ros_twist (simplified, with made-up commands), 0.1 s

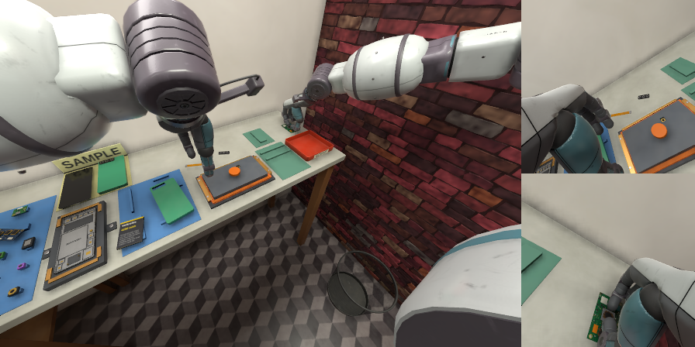R 796 -546 2, -1 -1 -100, 99 -11 -1, 4, tips 24 40 133, 27 75 135, 8 54 90. L 598 -98 155, 2 0 -100, -100 -4 -2, 60, tips 21 -18 153, 34 -99 155, 9 -98 154. Base. Camera 248 -43 427, 60 -38 -70, -53 -85 0

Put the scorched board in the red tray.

right_twist: {linear: {x: 0.000, y: 0.000, z: 0.009}, angular: {x: 0.00, y: 0.00, z: 0.00}}
right_gripper: {position: 0.000}
right_thumb: {thumb_x: 0.000, thumb_y: 0.000, thumb_z: 0.000}
right_index: {index_x: 0.000, index_y: 0.000, index_z: 0.000}
right_middle: {middle_x: 0.005, middle_y: 0.006, middle_z: -0.023}
left_twist: {linear: {x: 0.000, y: 0.000, z: 0.000}, angular: {x: 0.00, y: 0.00, z: 0.00}}
left_gripper: {position: 0.060}
left_thumb: {thumb_x: 0.000, thumb_y: 0.000, thumb_z: 0.000}
left_index: {index_x: 0.000, index_y: 0.000, index_z: 0.000}
left_middle: {middle_x: 0.000, middle_y: 0.000, middle_z: 0.000}
cmd_vel: {linear: {x: 0.000, y: 0.000}, angular: {z: 0.00}}
